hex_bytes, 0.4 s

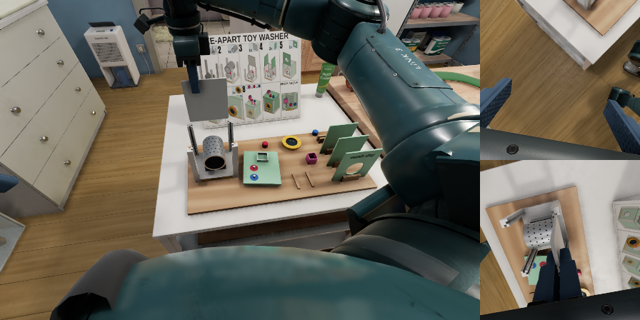R -109 261 466, 1 100 -1, -16 1 99, 3. L -320 185 182, 9 93 35, 63 22 -74, 110. Base. Head -29 49. Camera 524, 0 75 66, 100 0 0

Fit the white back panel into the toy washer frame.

8127FF84C800800800FFF800800800800800800000800800800800800
